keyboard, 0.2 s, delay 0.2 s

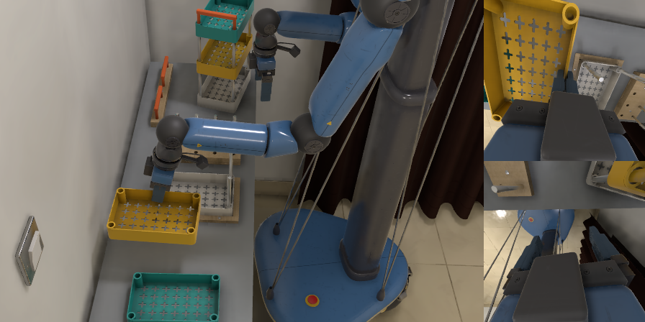R 95 1103 1454, 0 100 0, -14 0 99, 94. L -178 1123 1021, -21 98 1, 6 0 100, 6. Base. Camera 1264, 2 70 72, 100 -3 0

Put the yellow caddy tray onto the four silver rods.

L> d18 r14 w37 q1 x6
